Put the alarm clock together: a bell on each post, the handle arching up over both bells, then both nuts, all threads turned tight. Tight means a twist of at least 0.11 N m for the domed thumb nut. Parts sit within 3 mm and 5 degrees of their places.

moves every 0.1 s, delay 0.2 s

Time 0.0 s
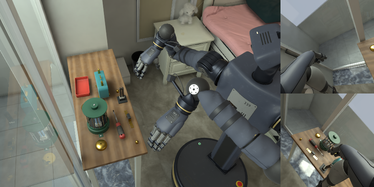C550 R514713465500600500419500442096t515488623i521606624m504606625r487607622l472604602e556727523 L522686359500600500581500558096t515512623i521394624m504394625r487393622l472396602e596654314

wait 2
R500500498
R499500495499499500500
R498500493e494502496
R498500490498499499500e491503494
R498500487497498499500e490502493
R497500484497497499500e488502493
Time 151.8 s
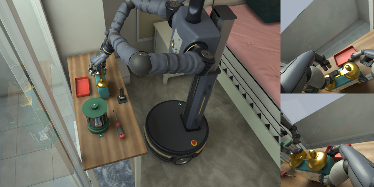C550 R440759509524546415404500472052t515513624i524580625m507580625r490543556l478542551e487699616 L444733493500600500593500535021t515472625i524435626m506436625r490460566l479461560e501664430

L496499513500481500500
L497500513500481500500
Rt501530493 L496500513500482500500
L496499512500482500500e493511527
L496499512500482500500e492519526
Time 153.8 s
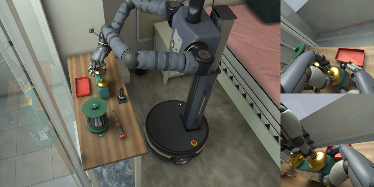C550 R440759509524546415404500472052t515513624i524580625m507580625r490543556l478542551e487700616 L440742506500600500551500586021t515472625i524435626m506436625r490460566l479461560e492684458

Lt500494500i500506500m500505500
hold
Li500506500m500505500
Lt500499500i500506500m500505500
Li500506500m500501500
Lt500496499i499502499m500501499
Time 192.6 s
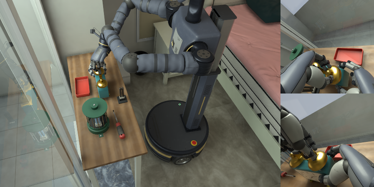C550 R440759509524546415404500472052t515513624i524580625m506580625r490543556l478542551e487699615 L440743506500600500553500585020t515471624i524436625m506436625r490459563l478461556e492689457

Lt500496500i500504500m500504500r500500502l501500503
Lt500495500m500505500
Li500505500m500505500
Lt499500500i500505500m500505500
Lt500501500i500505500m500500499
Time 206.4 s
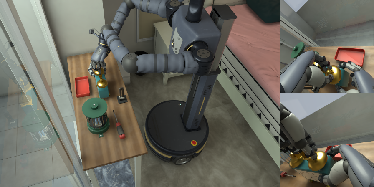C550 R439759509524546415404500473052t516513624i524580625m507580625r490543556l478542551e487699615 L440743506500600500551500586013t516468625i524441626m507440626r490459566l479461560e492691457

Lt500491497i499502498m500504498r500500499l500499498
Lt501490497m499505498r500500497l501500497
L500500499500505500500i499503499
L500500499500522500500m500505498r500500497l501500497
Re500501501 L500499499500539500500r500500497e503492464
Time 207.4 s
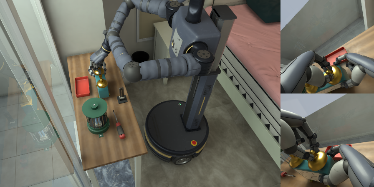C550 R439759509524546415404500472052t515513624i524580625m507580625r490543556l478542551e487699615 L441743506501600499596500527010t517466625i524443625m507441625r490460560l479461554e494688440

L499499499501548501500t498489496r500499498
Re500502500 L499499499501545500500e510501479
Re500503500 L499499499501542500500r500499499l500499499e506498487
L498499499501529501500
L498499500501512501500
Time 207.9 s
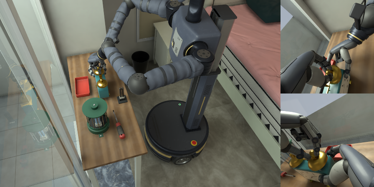C550 R439759509524546415404500473052t516513624i524580625m507580625r490543556l478542551e487699615 L441743506501600499583499444009t517465624i524442625m505441625r490459557l479460552e500689423

Lt498489497r499499499l500499499
hold
Lt497490497
L498499499500494500500t499495499i500502500m500502500
L498499499500486500500t500500499i500499500m500499500r501501501l500501501
L499499500500474499500t500502500i500498500m500498500
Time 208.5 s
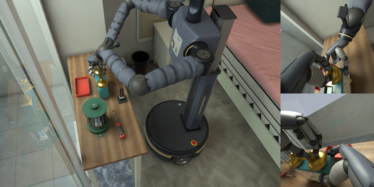C550 R439759509524546415404500473052t516513624i524580625m507580625r490543556l478542551e487699615 L441743506499600500571500430009t516466624i524443625m505442625r490457556l478458551e501689421

L499500500500462499500t500503500i500497500m500497500
L499500500500453500500t500503500i500497500m500497500
L500500500500448500500
L500500501500445500500i500497500m500498500r500500501
L499500501499443500500r500501502l501501504
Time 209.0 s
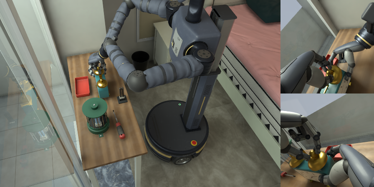C550 R439759509524546415404500473052t516513624i524580625m507580625r490543556l478542551e487699615 L440743506500600500597500477016t516470624i524439625m505438625r491458557l478459552e498687426

L499501501499443500500t499500500r500501506l501501503e488501553
L500501501499443499500m501499500
L501500501499452499500l500500502
L502500501499474499500r499500502
L501500500499492500500i500499500r499500502l500500503
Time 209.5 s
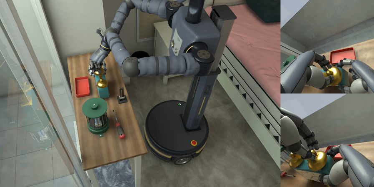C550 R439759509524546415404500473052t516513624i524580625m507580625r490543556l478542551e487699615 L440743506499600501570500572020t516471624i524436625m506436625r491460562l478460555e492688451

hold
Lr500500502
Lt500495500i500505500m500505500l501501502
hold
Li500505500m500505500
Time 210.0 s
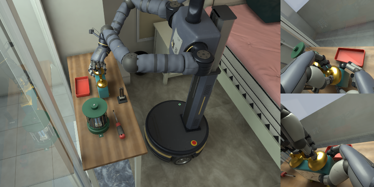C550 R439759509524546415404500473052t516513624i524580625m507580625r490543556l478542551e487699616 L440743506499600500551500586020t515471624i524435625m506436625r490460565l478460558e492690457

Lt500501500i500506500
Li500505500m500500499
Li499506500
Lt500498499i499502499m500502499
Lt500493498i499503498m500504499r500500499l500500499
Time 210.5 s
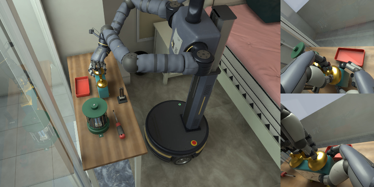C550 R439759509524546415404500473052t516513624i524580625m507580625r490543556l478542551e487699616 L440743506500600500551500586013t515469625i524443626m507440626r490460566l479461559e492690457

Lt500492498i499503498m500505499r500500497l500500498
Lt500492498i499504498l500500497
L501500499500507500500r500500497
L500500499500526500500m499505498r500500497l501499498
L500499499500542500500l501499498e504490461
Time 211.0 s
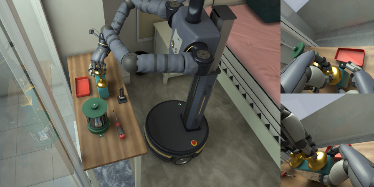C550 R439759509524546415404500472052t516513624i524580625m507580625r490543556l478542551e487699616 L440743506500600500551500586010t515467624i524444625m507441625r490460564l479461557e492690457

L501499499500548500500t500492498i499504499r500500497l501499498
L501500499500549500500t500490498i499505499l500500498
L500500499500549500500t499489497m500504498r500499497l500500498e511497458
L500500499501548500500i499506498m500505498l500500498
L500500499501548500500r500499498l500499498
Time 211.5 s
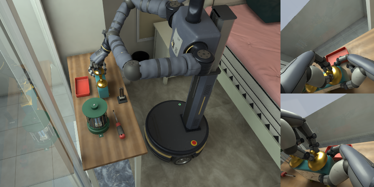C550 R440759509524546415404500473052t516513624i524580625m507580625r490543556l478542551e487699615 L440743506500600500595500532009t516467624i524444625m506442625r490460560l479460554e494687439

L500499498501547500500r500499498
Re500499500 L500500498501544500500e509500480
L499500499501540500500
L498499499501526501500t498490497r499499499l500499499
L498499499501510501500
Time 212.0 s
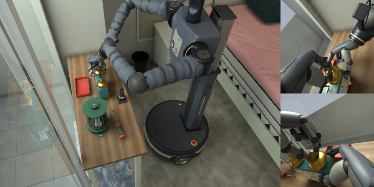C550 R440759509524546415404500473052t516513624i524580625m507580625r490543556l478542551e487699615 L441743506500600500586500448009t516466624i524444625m506442625r490458557l478459551e500688423

hold
hold
L499499499500492499500t498494498i499503499m500503499
L499499498500483499500t500499500i500501500m500501500
L499500499500471500500t500501500i500499500m500499500
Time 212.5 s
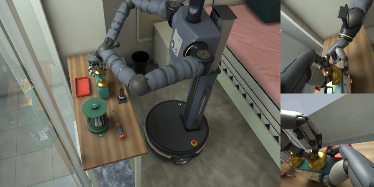C550 R440759509524546415404500473052t516513624i524580625m507580625r490543556l478542551e487699615 L441743506499600500571501430009t517467624i524444625m506442625r490458556l478458551e501689421

L499500499500460500500t500502500i500498500m500498500
L499500500500453500500t500503500i500496500m500496500
L499500500500448500500t500504500i500496500
L500500501500445500500m500497500
L500500501499444499500t500501500i500496500r500501502l500502502e486499550
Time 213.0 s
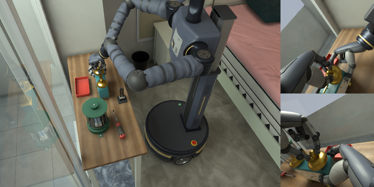C550 R440759509524546415404500473052t516513624i524580625m507580625r490543556l478542551e487699615 L440743506500600500598500481014t516470624i525441626m506439625r490458556l478458551e498686427

L500500501499443499500t499499500i499497500m500499500r500501504l500501503
L500500502499443499500m500499500r501503505l501502506
L501501502499456499500r500501506
L502501501499479499500l501501504e499501522
L502501500500494500500r500499503
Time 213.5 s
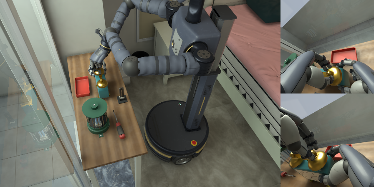C550 R440759509524546415404500472052t516513624i524580625m507580625r490543556l478542551e487699615 L440742506499600501566500575021t515472625i524436626m506436626r490459559l478460554e492688452

L501500499r500500502l500500502
L500500500r500500502
Lt500494500i500506500m500505500r500500502l500500502
hold
Li500507500m500506500
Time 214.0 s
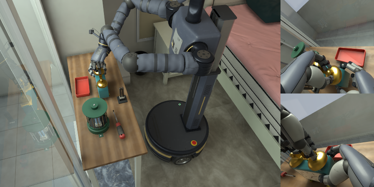C550 R440759509524546415404500472052t516513624i524580625m507580625r490543556l478542551e487699615 L440743506500600500551500586020t515471625i524436626m506436626r490460565l478461559e492689457

Lt500500499i500507500m500506500
Lt500497499i500502499m500501499
Lt501488497i499505498m500504498r500500499l501500499
Lt502479493i498507496m500507495r500500497l501500497
Lt502474491i497510496m500510495
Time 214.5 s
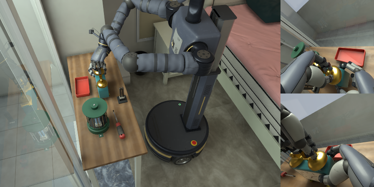C550 R440759509524546415404500472052t516513624i524580625m507580625r490543556l478542551e487699615 L440743506500600500551500586011t515469625i524443626m506442626r490460566l478461560e492689457

Lt502476491m499511495r500500497
Li498511496r500500497l500500498
L500499499500511500500t503477491l500500498
L500499499500530500500r500500497l501500498
L500499499500544500500i497510496r500500497l501499498
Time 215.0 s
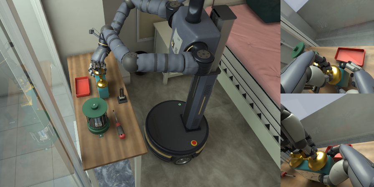C550 R440759509524546415404500472052t516513624i524580625m507580625r490543556l478542551e487699615 L440743506500600500551500586008t515466624i524444625m505442625r490460562l479461557e492689457

L500499499500548500500e508492454
L500499499500549500500t500477491r500499497l500500498
L500499499501549500500l500500498e512498456
L499499499501549500500
L500499499501549500500t497478491m501508496r499499499l500499499
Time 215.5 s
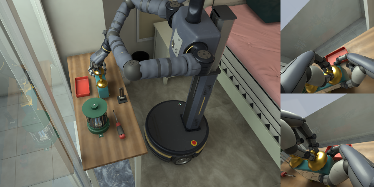C550 R440759509524546415404500472052t516513624i524581625m507580625r490543556l478542551e487699615 L441743506500600499596500530007t518465624i524443625m505443625r490460558l479460553e494686438

L500499500501547500500e512503473
Re500501500 L500499500501543501500t494478491i498513495m501507496r500499499l500499499e509498482
L500499500501538501500
L499498501501524500500t492479492r500498499l500499499
hold
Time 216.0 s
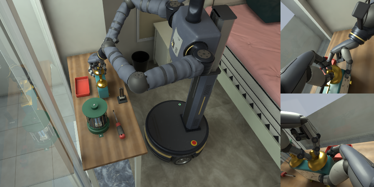C550 R440759509524546415404500473052t516513624i524580625m507580625r490543556l478542551e487699615 L441743505500600499585500447007t521464624i524442626m506444625r490458557l478459552e500687422

Lt491479492
hold
Lt493484494i497510496m500505497
L501499500500499500500t497494498i499503499m500502499
L501499500500495500500t500501500i500499500m500499500
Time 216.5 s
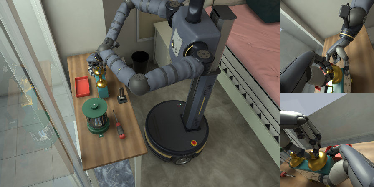C550 R439759509524546415404500473052t516513624i524580625m507580625r490543556l478542551e487699616 L440743506500600500572500431007t521465624i525442626m506444625r490457556l478458551e501688421

L501499500500481500500t500502500i500498500m500498500
L501499501500467500500t500503500i500497500m500497500
L500500501500458500500t500504500i500496500m500496500
L500500501500452499500t497505500i500495500m500494500r500502504l500502503
L500501500500448499500t496503500i499497500m501495500l500501503
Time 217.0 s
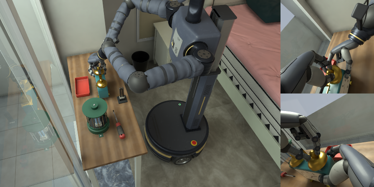C550 R439759509524546415404500473052t516513624i524580625m507580625r490543556l478542551e487699616 L441743506500600500591500459013t521468625i525439626m506441625r490457556l478458551e500686423

L499501500499447500500t495501500r500502507l501502506
L499501500498447500500r500500504l500501504e487500548
L500500500499447500500t498500500r500500502l500500503
L501500500499459500500r500500502l500500502
L501501500499479499500t499500500
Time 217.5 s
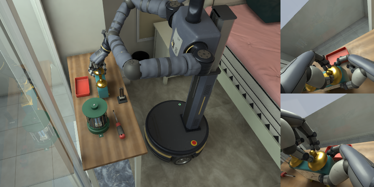C550 R439759509524546415404500473052t516513624i524580625m507580625r490543556l478542551e487699616 L440743506500600501586500551021t516471625i524435626m507435625r490459562l478460557e494686441

Lr500500502
Lr500500502l501500501
hold
Lt500494500i500507499m500505500r500501502l501501501
Lr500501501
Li500506500m500505500
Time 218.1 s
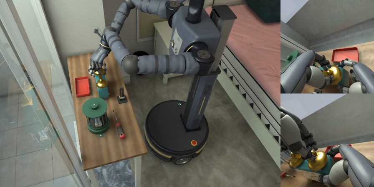C550 R439759509524546415404500473052t516513624i524580625m507580625r490543556l478542551e487699616 L440743506500600500569500573021t515471625i524435626m507435625r490459565l479460559e492687451

L500500499t500500499i500505500m500505500
Lt500495498i499501499m500502499
Lt501486496i499505498m499505498r500500498l500499498
Lt502477493i498508497m499507496r500500497l500500497
Lt502475491i498510496m499509495
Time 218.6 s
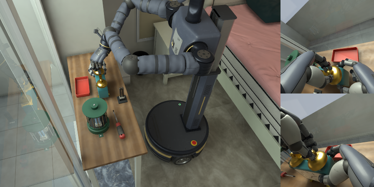C550 R439759509524546415404500473052t516513624i524580625m507580625r490543556l478542551e487699616 L440743506500600500569500573012t515468624i524442625m507441625r490460566l479461559e492687451

Li498511496m500510495r500500497l501500497
Lr500500497
L500499499500510500500l501499498
L500499499500528500500r500500497l500500498e504492474
L500499498500540501500
L500499498500544501500t499478491r500499497l500500498
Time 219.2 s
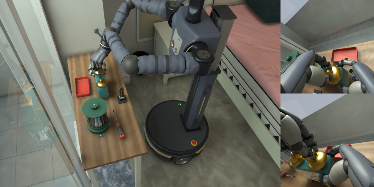C550 R439759509524546415404500473052t516513624i524580625m507580625r490543556l478542551e487699615 L440743506500600500573500569009t516465624i524443625m507441625r490460561l479461555e492687450

L500499499500545500500
L499499500500545500500e512501463
L500499501501545500500t493479491i497512495m500506497r499499498l500499499
L500498501501545500500t490479492i497513495m500504498e512502472
L500498501501535500500t488480492
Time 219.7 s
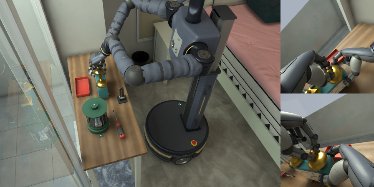C550 R439759509524546415404500473052t516513624i524580625m507580625r490543556l478542551e487699616 L441743505500600499600500497006t523464624i524441626m506445624r491459558l479460552e497686430

L500498501501518501500t486481492i498515494r500498499l500499499
Rt499530494m499484496
Lt484481492m500501499
hold
Lt494491497i498507497
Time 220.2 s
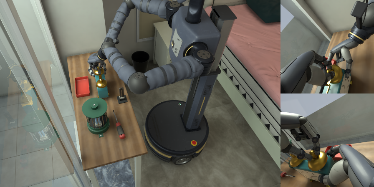C550 R439759509524546415404500473052t516513625i524580625m507580625r490543556l478542551e487699616 L440743505499600500587501451004t525462623i525440626m505447623r490457556l478459551e500687422

Lt501501500i500499500m501500500
Lt500502500i500498500m501499500
Lt499503500i500497500m500497500
Lt498504500i499497500m500495500
Lt496506500i499495500m500491501r500501502l500501501
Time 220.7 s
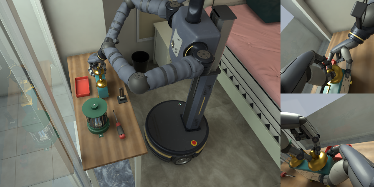C550 R439759509524546415404500473052t515513625i524580625m506580625r490543556l478542551e487699616 L440743505499600500587501451007t526464624i525438626m505446623r490457556l478459551e500687422

Lt492506500i499497500m501491501r500500504l501502505
Lt492504501i499499500m501492502r500501504l500501504
Lm501497501r500503504l500501503
Lr500503504l500500502
Lt498500500r500502504
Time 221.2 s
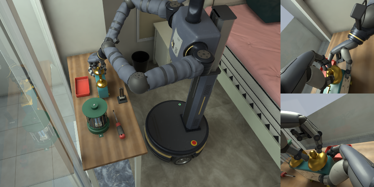C550 R439759509524546415404500473052t515513625i524580625m506580625r490543556l478542551e487699616 L440743506499600500587501451022t518471624i524434626m506434625r490458560l478460555e500687422

Lr500500502l501500502
Lr500500502
Lr500500502l500500502
Ll500500502
Lr500499501
hold
L500500500500499500500t500499500i500501500m500501500
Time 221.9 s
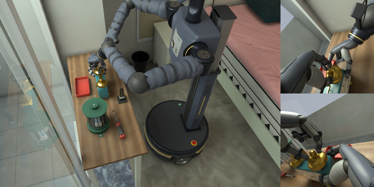C550 R439759509524546415404500473052t515513625i524580625m506580625r490543556l478542551e487699616 L440743506499600500587501451022t515472624i524434626m506434625r490460566l478461559e500687422

L500500500500498500500
L501500500500488499500
L501500500500472499500
L500500500500461500500e490494523
L499499501500457500500
L499499501499456500500
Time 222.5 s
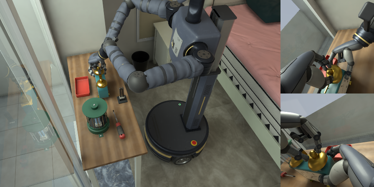C550 R439759509524546415404500473052t515513625i524580625m506580625r490543556l478542551e487699616 L441743506501600500595500470020t515471624i524435626m506435625r490460566l478461559e499687425

L500501501499456500500e489497538
L500500500499456500500
L500499500499456500500
L500500500499466500500
L500500500499483500500
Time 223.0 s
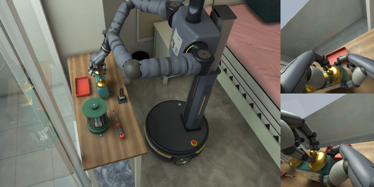C550 R439759509524546415404500473052t515513625i524580625m506580625r490543556l478542551e487699615 L440743506500600501588500548020t515471624i524435626m506435625r490460566l478461559e493685443

L501501500500495500500
hold
hold
Lt500495500i500505500m500505500
hold
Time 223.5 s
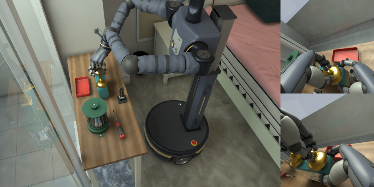C550 R439759509524546415404500473052t515513625i524580625m506580625r490543556l478542551e487699615 L441743506499600500569500573020t515471624i524435626m506435625r490460566l478461559e492687451

Lt500495500i500506500m500505500
Lt500501500i500506500m500505500
Li500506500m500505500
Lt500494498i499503499m500502499
L500500500t501483495i499505497m499504497r500500498l501500499
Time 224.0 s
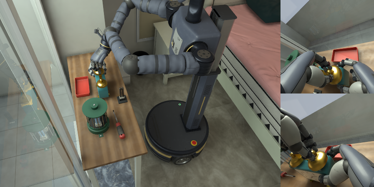C550 R439759509524546415404500473052t515513625i524580625m506580625r490543556l478542551e487699615 L441743506500600500569500573013t515469625i524442626m507441626r490460566l478461559e492687451

Lt502475492i498508496m499507496r500500497l501500497
Lt502475491i498511496m499509496
Lm500509496r500500497
L499499498500510500500i497512495r500500497l500500498
Rt499530493m500485496 L499499498500527500500l500500498e504492474
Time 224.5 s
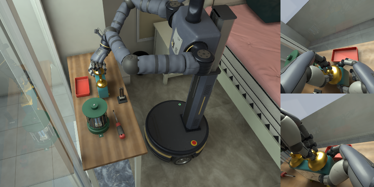C550 R439759509524546415404500473052t515513625i524580625m506580625r490543556l478542551e487699615 L441743506500600500569500573008t515465624i524442626m506443625r490460563l479460556e492687451

L499499499500540500500r500500497l500499498
L499499499500545500500
L500499500501546500500t497477491i498514495m500506497r500499497l500499498
L500499500501545500500e512501463
L500499501501545500500t494478491i498516494m500502498l500499498
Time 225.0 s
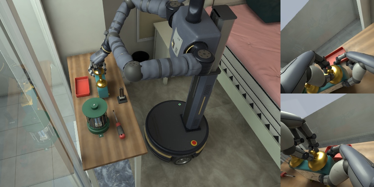C550 R439759509524546415404500473052t515513624i524580625m507580625r490543556l478542551e487699615 L441743506500600499598500522008t520465624i523440626m506446624r490460559l479460554e494685438

L500498501501545501500r499499498e512502472
L500498501501535501500t490481492
L500497501501518501500
Lt487482492i497518493m501498501r500498499l500500499
L500497501
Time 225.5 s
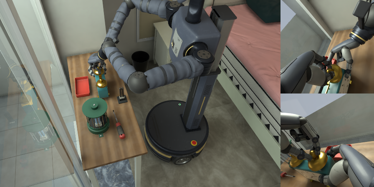C550 R439759509524546415404500473052t515513624i524580625m507580624r490543556l478542551e487699616 L441743505500600500588500453003t524462623i524438626m505449622r490458556l478458551e500687423

Lt485482492
Lt494492497i498509497m500499500r500501500
Lt501500500i499500500m500500499l500500501
Lt500502500i499498500m500498500
Lt499503500i499497500m500497500
L500498501t498504500i500497500m500495500
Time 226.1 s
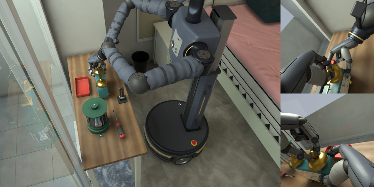C550 R439759509524546415404500473052t515513624i524580625m507580624r490543556l478542551e487699616 L441743505500600500587501451005t526463623i525438626m505449622r490458556l478458551e500687422

Lt496506500i500496499m500490501r500501502l501500501
Lt492507500i499498499m501487502r500501504l501503503
Lt492505501i499500499m501487503l501501503
Lt494502501m501494502r500501506l501502506
Lm500499501
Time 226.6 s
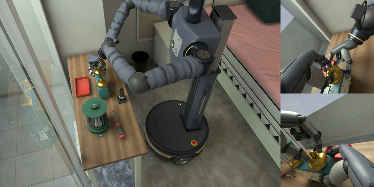C550 R439759509524546415404500473052t515513624i524580625m507580625r490543556l478542551e487699615 L440742506499600501587501451021t520471624i524433625m506437624r490459559l478460553e500687422

Li500501500m500502500r500500504
Lr500500502l500500502
Lr500500502
Lr500500502
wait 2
Rt499515498i499493499m500492498 L500487500t499501500i500499500m500499500
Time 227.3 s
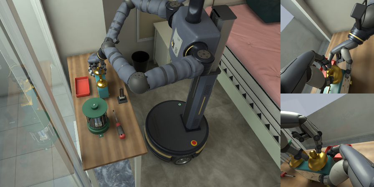C550 R439759509524546415404500473052t515513624i524580625m507580625r490543556l478542551e487699615 L440743506500600500587501451022t516472625i524435625m506434625r490460566l479461559e500687422

Rt500501500i500499500m500499500 L501473499
Rt500499500i500502500m500501500 L504463497
Rt500497500i500503500m500503500 L507460495e505477495
Rt499497500i500504500m500503500 L511455491e508474492
R500498501t500492500i500507500m500508500r500499502l500499501 L514454488e511474489
